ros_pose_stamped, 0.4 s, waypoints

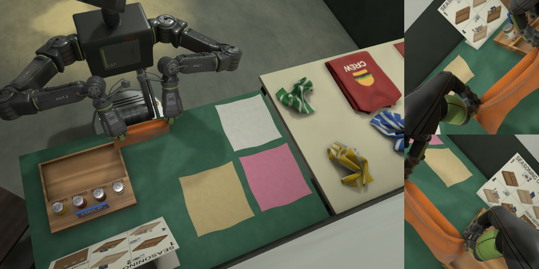R 435 -99 155, -2 -1 -100, 98 21 -2, 0, tips 15 41 123, 25 51 125, 5 52 124, -10 43 56, -22 42 51. L 431 92 160, 0 0 -100, -98 21 0, 0, tips 16 -42 123, 24 -51 126, 6 -52 124, -10 -43 56, -22 -42 51. Base. Camera 978 -109 1216, -37 26 -89, 37 92 11
right_pose: {position: {x: 0.4352, y: -0.0991, z: 0.1545}, orientation: {x: -0.629, y: -0.778, z: 0.008, w: 0.004}}
right_gripper: {position: 0.0000}
right_thumb: {thumb_x: 0.0155, thumb_y: 0.0407, thumb_z: 0.1228}
right_index: {index_x: 0.0246, index_y: 0.0511, index_z: 0.1252}
right_middle: {middle_x: 0.0052, middle_y: 0.0521, middle_z: 0.1238}
right_ring: {ring_x: -0.0101, ring_y: 0.0427, ring_z: 0.0556}
right_little: {little_x: -0.0221, little_y: 0.0419, little_z: 0.0507}
left_pose: {position: {x: 0.4307, y: 0.0923, z: 0.1603}, orientation: {x: -0.629, y: 0.777, z: 0.002, w: 0.001}}
left_gripper: {position: 0.0000}
left_thumb: {thumb_x: 0.0157, thumb_y: -0.0420, thumb_z: 0.1230}
left_index: {index_x: 0.0240, index_y: -0.0507, index_z: 0.1259}
left_middle: {middle_x: 0.0063, middle_y: -0.0521, middle_z: 0.1241}
left_ring: {ring_x: -0.0102, ring_y: -0.0428, ring_z: 0.0555}
left_little: {little_x: -0.0221, little_y: -0.0421, little_z: 0.0506}
base: {forward: 0.0000, left: 0.0000, turn_left: 0.000}

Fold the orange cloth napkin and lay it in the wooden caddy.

right_pose: {position: {x: 0.4349, y: -0.0999, z: 0.1547}, orientation: {x: -0.628, y: -0.778, z: 0.008, w: 0.004}}
right_thumb: {thumb_x: 0.0166, thumb_y: 0.0535, thumb_z: 0.1178}
right_index: {index_x: 0.0216, index_y: 0.0434, index_z: 0.1223}
right_middle: {middle_x: 0.0052, middle_y: 0.0475, middle_z: 0.1215}
right_ring: {ring_x: -0.0103, ring_y: 0.0429, ring_z: 0.0554}
right_little: {little_x: -0.0217, little_y: 0.0419, little_z: 0.0507}
left_pose: {position: {x: 0.4305, y: 0.0916, z: 0.1605}, orientation: {x: -0.629, y: 0.777, z: 0.002, w: 0.001}}
left_thumb: {thumb_x: 0.0167, thumb_y: -0.0548, thumb_z: 0.1180}
left_index: {index_x: 0.0211, index_y: -0.0407, index_z: 0.1217}
left_middle: {middle_x: 0.0058, middle_y: -0.0462, middle_z: 0.1210}
left_ring: {ring_x: -0.0107, ring_y: -0.0422, ring_z: 0.0561}
left_little: {little_x: -0.0217, little_y: -0.0421, little_z: 0.0506}
base: {forward: -0.0195, left: -0.1174, turn_left: 0.001}
